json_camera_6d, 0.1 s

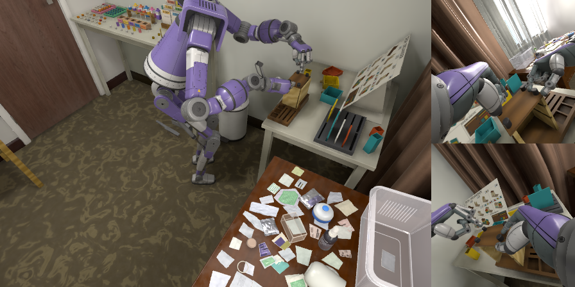R 346 -295 1193, 53 -30 79, 82 39 -41, 14, tips 16 27 125, 16 69 125, 7 44 68, -10 41 62. L 412 -358 1194, 15 95 29, -36 -22 91, 0, tips 21 -44 80, 17 -48 124, 6 -44 74, -10 -41 66. Base. Camera 1590, -3 -68 -74
{"right": {"position": [0.346, -0.295, 1.193], "rotation": [0.192, -0.871, -0.453, 0.824, 0.394, -0.407], "gripper": 0.014, "thumb": [0.016, 0.027, 0.125], "index": [0.016, 0.069, 0.125], "middle": [0.007, 0.044, 0.068], "ring": [-0.010, 0.041, 0.062]}, "left": {"position": [0.412, -0.358, 1.194], "rotation": [-0.923, 0.234, -0.304, -0.355, -0.221, 0.908], "gripper": 0.000, "thumb": [0.021, -0.044, 0.080], "index": [0.017, -0.048, 0.124], "middle": [0.006, -0.044, 0.074], "ring": [-0.010, -0.041, 0.066]}, "base": [0.000, 0.000, 0.000]}

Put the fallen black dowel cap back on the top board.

{"right": {"position": [0.346, -0.295, 1.192], "rotation": [0.192, -0.870, -0.453, 0.824, 0.394, -0.407], "gripper": 0.016, "thumb": [0.016, 0.027, 0.124], "index": [0.015, 0.072, 0.126], "middle": [0.007, 0.043, 0.073], "ring": [-0.010, 0.040, 0.065]}, "left": {"position": [0.413, -0.358, 1.194], "rotation": [-0.923, 0.234, -0.304, -0.356, -0.221, 0.908], "gripper": 0.000, "thumb": [0.021, -0.044, 0.080], "index": [0.017, -0.047, 0.125], "middle": [0.006, -0.044, 0.074], "ring": [-0.010, -0.041, 0.066]}, "base": [0.000, 0.000, 0.000]}
